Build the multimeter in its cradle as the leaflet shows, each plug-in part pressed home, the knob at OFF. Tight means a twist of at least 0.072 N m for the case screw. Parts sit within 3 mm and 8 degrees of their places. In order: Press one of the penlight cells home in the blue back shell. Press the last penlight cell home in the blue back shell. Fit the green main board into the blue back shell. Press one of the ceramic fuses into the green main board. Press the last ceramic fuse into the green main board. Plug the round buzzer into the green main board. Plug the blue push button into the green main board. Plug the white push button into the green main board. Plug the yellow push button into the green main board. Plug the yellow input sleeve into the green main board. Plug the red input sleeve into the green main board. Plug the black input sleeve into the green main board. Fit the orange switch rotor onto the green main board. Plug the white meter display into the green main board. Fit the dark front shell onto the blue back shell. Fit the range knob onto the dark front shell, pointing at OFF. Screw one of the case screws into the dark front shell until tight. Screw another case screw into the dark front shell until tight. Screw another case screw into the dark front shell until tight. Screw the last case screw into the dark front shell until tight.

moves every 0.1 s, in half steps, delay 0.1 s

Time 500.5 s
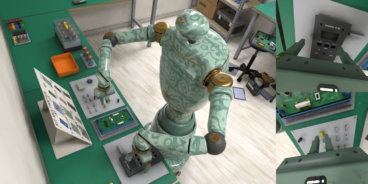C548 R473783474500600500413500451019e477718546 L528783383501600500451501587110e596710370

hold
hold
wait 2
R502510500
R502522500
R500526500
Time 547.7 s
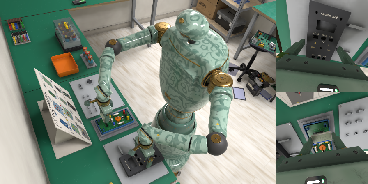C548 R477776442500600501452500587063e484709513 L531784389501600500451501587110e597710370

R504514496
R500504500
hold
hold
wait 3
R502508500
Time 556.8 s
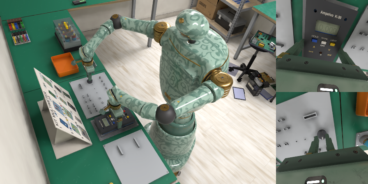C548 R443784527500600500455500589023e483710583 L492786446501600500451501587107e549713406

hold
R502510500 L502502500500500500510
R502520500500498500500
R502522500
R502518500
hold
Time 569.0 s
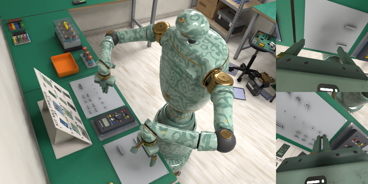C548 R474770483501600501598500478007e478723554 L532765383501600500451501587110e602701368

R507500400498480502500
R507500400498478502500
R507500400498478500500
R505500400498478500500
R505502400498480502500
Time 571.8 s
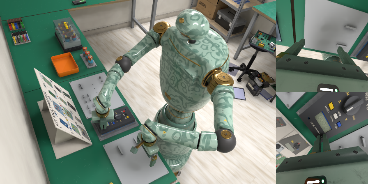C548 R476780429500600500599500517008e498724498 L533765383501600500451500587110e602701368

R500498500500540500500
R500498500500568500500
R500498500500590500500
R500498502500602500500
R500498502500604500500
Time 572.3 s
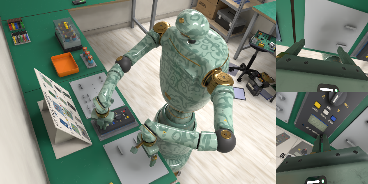C548 R476780429500600500595500470008e498724497 L533765383501600500451500587110e602701368

R500498500500606500500
R500498500500606500500
R502498500500604500500
R502498500500604500500
R502498500500606500500e494494501
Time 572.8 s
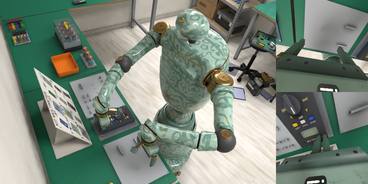C548 R476780429500600500528500404008e498724498 L532765383501600500451500587110e602701368

R500498502500606500500
R500498502500604500500
R502498500500604500500
R502498500500606500500
R502498500500606500500
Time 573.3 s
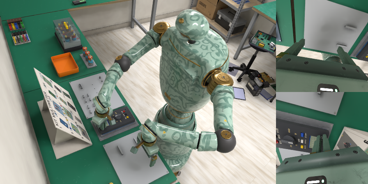C548 R476780429500600500435500424008e497723498 L533765383501600500451500587110e602701368

R500498500500604500500
R500498500500604500500
R500498500500606500500e498490500
R500498500500606500500
R500498500500604500500
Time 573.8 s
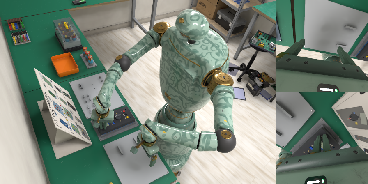C548 R476780429500600500401500512008e497722498 L533765383501600500451500587110e602701368

R500498500500604500500
R500498500500606500500
R500498500500606500500
R500498500500606502500
R500498502500604502500e494490503
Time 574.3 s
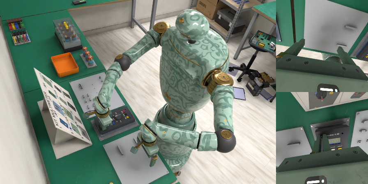C548 R476780429501600501456500590008e497721498 L533765383501600500451500587110e602701368

R500498502498604500500
R500498502500606500500
R500498500500606500500
R500498500500600500500
R500498500500578500500
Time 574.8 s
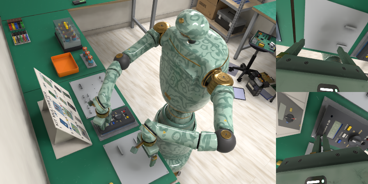C548 R476780429500600500551499586008e496719498 L532765383501600500451500587110e602701368

R500498500500556502500
R502498500500544502500e494478499
R500498500500532500500e492462499
R500498502
R500498502500504500500
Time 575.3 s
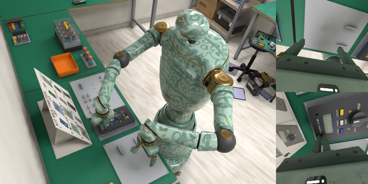C548 R476780429500600500587500549008e495715497 L533765383501600500451500587110e602701368

hold
hold
R500498502500482500512
R500498502500460500500
R502500500500432500500
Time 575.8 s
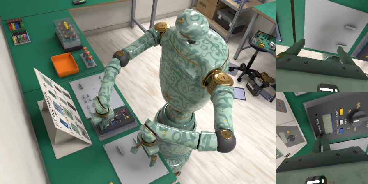C548 R476780429500600500586500551016e495714498 L533765383501600500451500587110e602701368

R502500500500408500500
R502498500500398500500
R500498502500394500500
R500500500500394500500e502502498
R500500500500396500500
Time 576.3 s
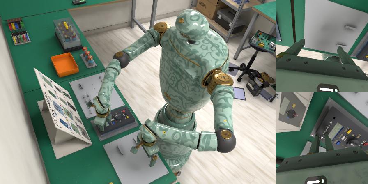C548 R476780429500600500521500598020e495717498 L533765383501600500451500587110e602701368

R502498500500396500500
R502498502500394500500
R500498502500394500500
R500500500500396500500
R502500500500396500500
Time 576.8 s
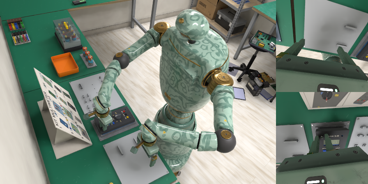C548 R476780429500600500429500571020e495718498 L533765383501600500451500587110e602701368

R500498500500396500500
R500498502500396500500e500500500
R502500500500394502500
R500500500500394502500
R500500500500396500500
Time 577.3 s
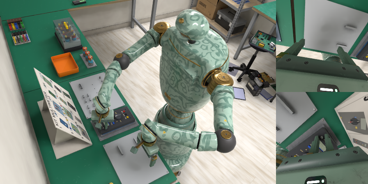C548 R476780429500600500402500480020e496719498 L532765383501600500451500587110e602701368

R500498500500396500500
R502498502500394500500
R502498502500396500500
R500500500500396500500
R500500500500394500500e500498498
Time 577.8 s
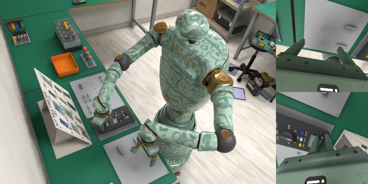C548 R476780429500600500462500407020e497721498 L533765383501600500451500587110e602701368

R502498500500396500500
R500498502500396502500
R500500500500394500500
R500498500500394500500
R502498500500396500500
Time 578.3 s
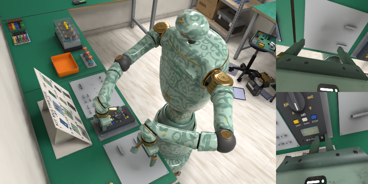C548 R476781429500600501556501417020e497722498 L533765383501600500451500587110e602701368

R502500502500396500500
R502502500500396500500
R500502500500408500500
R500502500500428500481e500496502
R500500500500474500500
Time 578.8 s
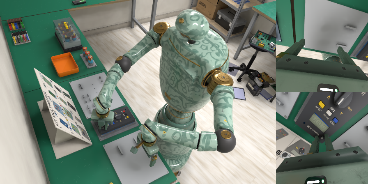C548 R476781429500600501600500498020e498724497 L533765383501600500451500587110e602701368

R500498502500522500500
R500498502498566500500
R500498502498592500500
R502498502500604500500
R502498500500606500500
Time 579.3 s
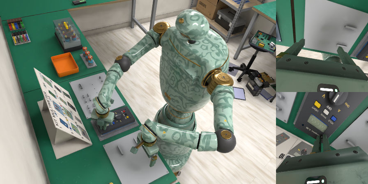C548 R476781429500600500595500470008e497723498 L533765383501600500451500587110e602701368

R502498500500604500500
R500498500500604500500
R500498500500604500500
R502498500500606500500e496490502
R502498500500606500500
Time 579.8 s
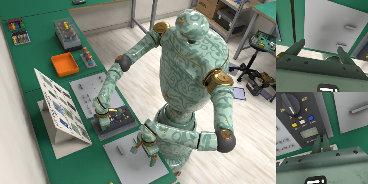C548 R476781429500600500528500404008e497723498 L532765383501600500451500587110e602701368

R500498502500606500500
R500498502500604500500
R500498502500604500500
R500498500500606500500
R500498500500606500500
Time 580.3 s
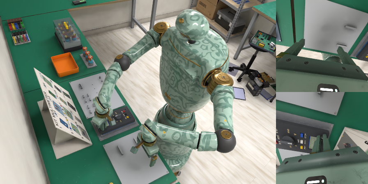C548 R476781429500600500435500424008e497721498 L533765383501600500451500587110e602701368

R500498500500604500500e498488502
R500498500500604500500
R500498500500606500500
R500498500500606502500
R500498500500604502500
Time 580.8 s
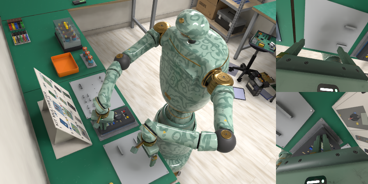C548 R476781429500600501401500512008e496719498 L533765383501600500451500587110e602701368

R500498500500604500500
R500498500498606500500
R500498500498606500500
R500498500500604500500e498488500
R500498500500604500500
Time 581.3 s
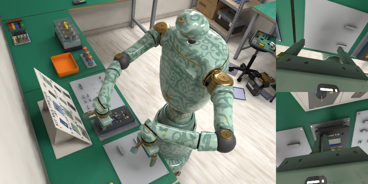C548 R476781429500600500456500590008e496719498 L533765383501600500451500587110e602701368

R500498502500606502500
R500498502500606502500
R500498502500604500500
R500498500500602500500
R500498500500592500500
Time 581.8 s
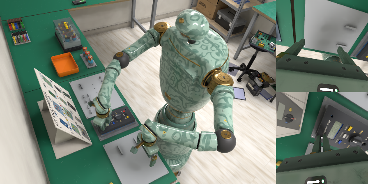C548 R476781429500600500550500586008e495716498 L533765383501600500451500587110e602701368

R500498500500576500500
R500498502500544500500
hold
hold
hold
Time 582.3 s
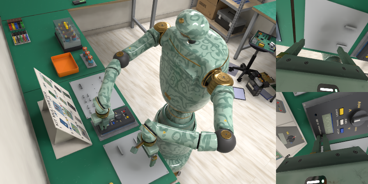C548 R476781429500600500588499547008e495716498 L533765383501600500451500587110e602701368

R500498502500482500511
R500498502500462500500e500496500
R502498500500434500500
R502498500500408500500
R502500500500396500500
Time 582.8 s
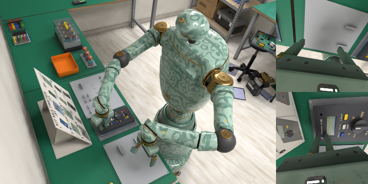C548 R476781429500600500571500570019e495715498 L532765383501600500451500587110e602701368

R500498500500394500500
R500498500500396500500
R502498502500396500500
R502500502500394500500
R500500500500394500500e500500500
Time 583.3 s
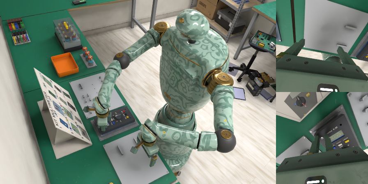C548 R476781429500600500482500598019e496718498 L533765383501600500451500587110e602701368

R500500500500396500500
R500498500500396500500
R502498500500394500500
R502498502500394500500
R502500502500396500500
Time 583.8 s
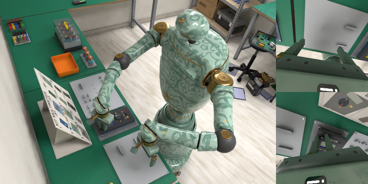C548 R476781429500600500408500538019e496719498 L533765383501600500451500587110e602701368

R500500500500396500500
R500498500500396500500
R500498500500396502500
R502498500500394500500e500498502
R502500502500394500500
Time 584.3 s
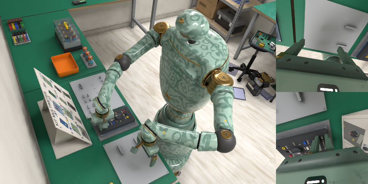C548 R476781429500600500417500445019e497721498 L533765383501600500451500587110e602701368

R500498500500396500500
R500500500500396500500
R500500500500394500500
R502498500500394500500
R502498500500396500500
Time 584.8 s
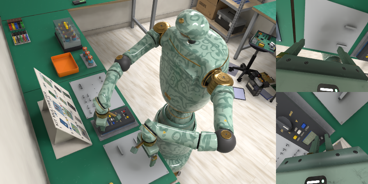C548 R476781429500600501501501400019e497722497 L533765383501600500451500587110e602701368

R500498500500396500500
R500500502500394500500
R502500502498394500500e496502504
R500498502500396500500
R500498500500398500500
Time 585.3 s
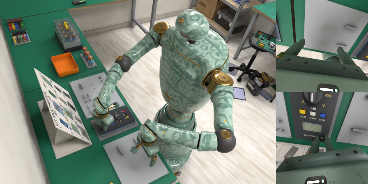C548 R476781429500600500584500446019e497723498 L533765383501600500451500587110e602701368

R502500500500408500500
R500500500500428500481
R500498500500474500500
R500498500500522500500
R500498500498564500500
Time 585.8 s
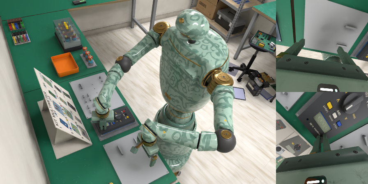C548 R476781429500600501599500510008e498724497 L533765383501600500451500587110e602701368

R500498500498592500500
R500498500500604500500e496492502
R500498500500606500500
R500498502500606500500
R500498502500604500500
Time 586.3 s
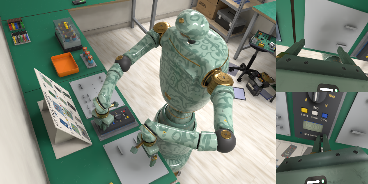C548 R476781429500600500576500435008e497723498 L533765383501600500451500587110e602701368

R500498500500604500500
R500498500500604500500
R500498500500604500500e498490500
R500498500500606500500
R500498502500606500500
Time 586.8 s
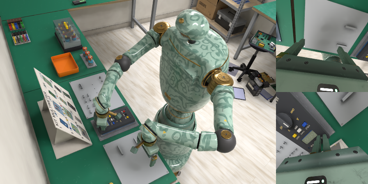C548 R476781429500600500489500401008e497722498 L533765383501600500451500587110e602701368

R500498500500600500500
R500498500500576500500
R500498500500550500500
R500498500500536500500
R500498500500534500500
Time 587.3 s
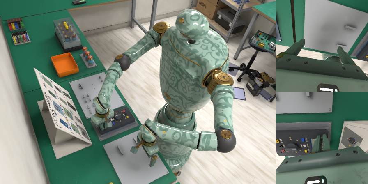C548 R476781429500600500422500437008e497721498 L533765383501600500451500587110e602701368

R500498500500534500500
R500498500500540500500
R500498500500564500500
R500498500500590500500e496490500
R500498500500602500500
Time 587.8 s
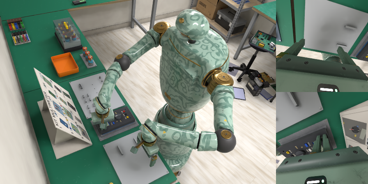C548 R476781429500600500403500475008e497721498 L533765383501600500451500587110e602701368

R500498500500604500500
R500498500500604500500
R500498500500600500500
R500498500500576500500
R500498500500550500500
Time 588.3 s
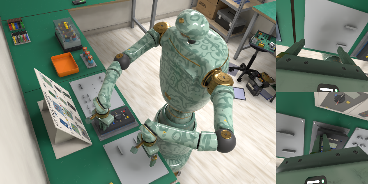C548 R476781429500600501424500564008e496719498 L533765383501600500451500587110e602701368

R500498500500538500500
R500498500500534502500
R500498500500534502500
R500498500500540500500e498488502
R500498500500564500500
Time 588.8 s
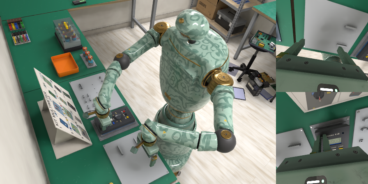C548 R476781429500600501454499589008e496719498 L533765383501600500451500587110e602701368

R500498502500590500500
R500498502500602500500
R500498500500604500500
R500498500500606502500
R500498500500600502500
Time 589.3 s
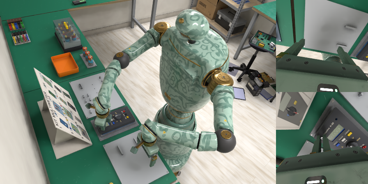C548 R476781429500600501532499595008e496717497 L533765383501600500451500587110e602701368

R500498502500572500500
R500498502500542500500
R500498502500528500500
R500498500500524500500
R500498500500524500500
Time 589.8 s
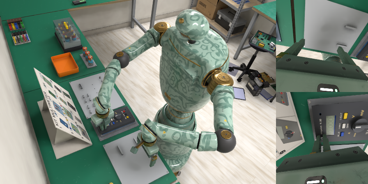C548 R476781429500600500580500560008e495716498 L533765383501600500451500587110e602701368

R500498500500522500500
R500500500500500500500
hold
hold
hold
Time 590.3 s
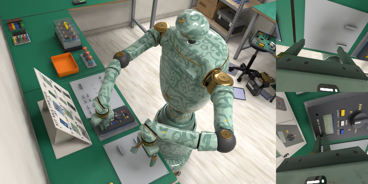C548 R476781429500600500585500552008e495716498 L533765383501600500451500587110e602701368

hold
R500498500500496500511
R502498500500482500500
R502500502500462500500
R502500502500434500500
R502496502500408500500
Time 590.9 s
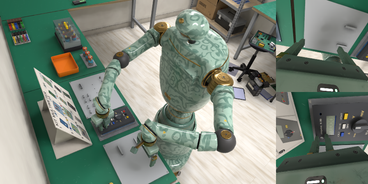C548 R476781429500600500573500568019e495716498 L533765383501600500451500587110e602701368

R500496500500398500500
R500498500500396500500
R502500500500396500500
R502500500500396500500
R500498500500396500500
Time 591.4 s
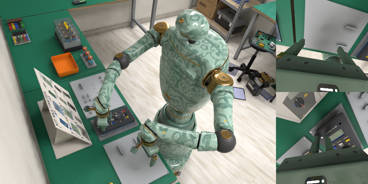C548 R476781429500600500486500599019e496718498 L533765383501600500451500587110e602701368

R500498500500396500500e500498502
R502500502500396500500
R502500502500396500500
R500498500500396500500
R500498500500396500500
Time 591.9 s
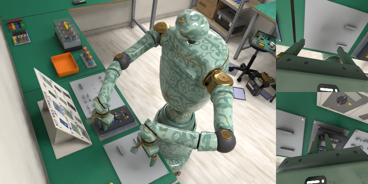C548 R476781429500600500410500544019e496720498 L532765383501600500451500587110e602701368

R500500502500396502500
R502500500500396502500
R502498500500396500500
R502498500500396500500
R500500502500396500500
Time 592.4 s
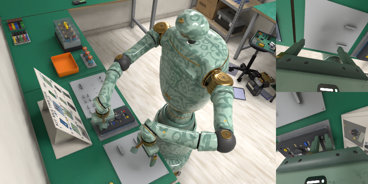C548 R476781429500600500414500450019e496722498 L533765383501600500451500587110e602701368

R500498502500396500500e500498500
R500498500500396500500
R500498500500396502500
R502500500500396502500
R500500500500396500500
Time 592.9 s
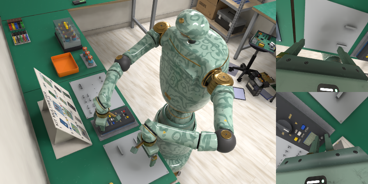C548 R476781429500600500493500400019e497722498 L533765383501600500451500587110e602701368

R502500500500396500500
R502498500500396500500
R500498502500396500500
R500498502500396500500e498498502
R500498500500396500500
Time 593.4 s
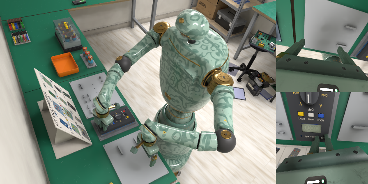C548 R476781429500600500579500439019e498724498 L533765383501600500451500587110e602701368

R500498500500398502500
R502500500500410500500
R502500500500428500481
R502498500500474500500
R500498502500524500500
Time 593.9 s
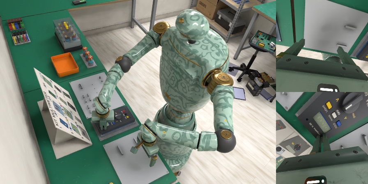C548 R476781429500600500599500513008e498724498 L532765383501600500451500587110e602701368

R500498502500566500500
R500498502500592500500
R500498500500602500500
R500498500500604500500e496490502
R502498500498606500500
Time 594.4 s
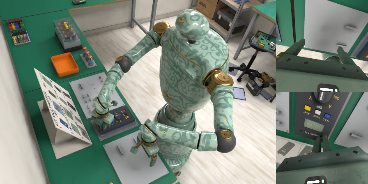C548 R476781429500600501583500444008e498724498 L533765383501600500451500587110e602701368

R502498500500606500500
R502498500500604500500
R502498502500604500500
R500498502500604500500
R500498502500606500500
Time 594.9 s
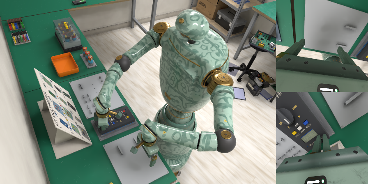C548 R476781429500600500499500400008e497723498 L533765383501600500451500587110e602701368

R500498500500606500500
R502498500500606500500e496490500
R502498500500604500500
R500498502500604500500
R500498502500606500500
